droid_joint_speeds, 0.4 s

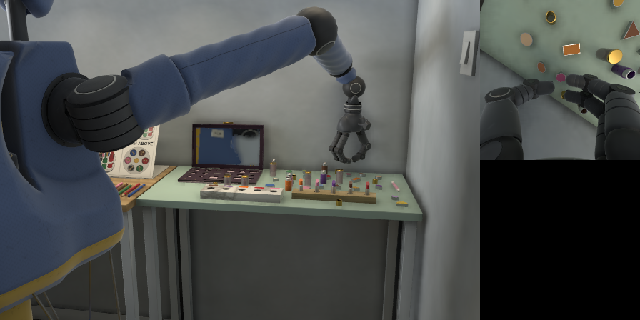R joints 112 29 -137 57 -69 35 -29, 987 -458 55, 1 1 -100, -83 56 0, 17, tips 0 -21 159, 15 19 160, -15 19 160. Torso joints 487. Base. Camera -599 -966 459, 83 51 -24, 52 -86 -1

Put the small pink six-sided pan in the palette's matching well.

[-0.15, 0.06, 0.21, -0.02, -0.06, -0.18, 0.08, 0.89, 0.000, 0.000, 0.000, 0.000, 0.000, 0.000, 0.000, 0.000, 0.000, 0.003, 0.000, 0.000, 0.000]
